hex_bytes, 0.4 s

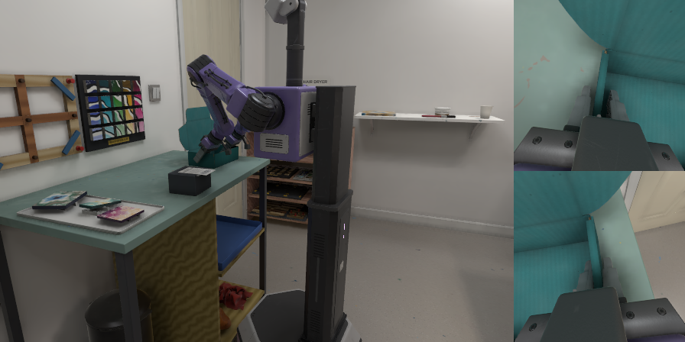R -174 354 1726, -56 77 31, 44 -5 90, 14. L -272 344 1530, -60 76 25, 44 6 89, 27. Base. Camera 383, 0 26 97, 100 0 0

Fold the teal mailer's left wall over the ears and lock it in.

8117FE7EC7F47F37F9B569207DD6B88007D9806B59800800800
